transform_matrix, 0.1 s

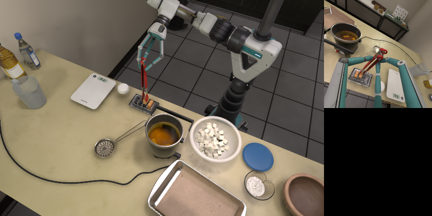R 557 -320 289, 80 14 -58, 18 -98 0, 8, tips 0 -23 198, 3 2 198, -3 2 200. Base. Camera 1086 210 1040, -46 -35 -82, -64 77 3
matrix: 0.566 0.177 0.805 0.557 0.102 -0.984 0.145 -0.320 0.818 0.000 -0.576 0.289; gripper: 0.008; thumb: 0.000 -0.023 0.198; index: 0.003 0.002 0.198; middle: -0.003 0.002 0.200
base: 0.000 0.000 0.000

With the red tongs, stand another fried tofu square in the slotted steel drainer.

matrix: 0.568 0.171 0.805 0.555 0.098 -0.985 0.140 -0.320 0.817 0.000 -0.576 0.273; gripper: 0.035; thumb: 0.000 0.002 0.189; index: -0.029 -0.016 0.180; middle: 0.032 -0.019 0.179
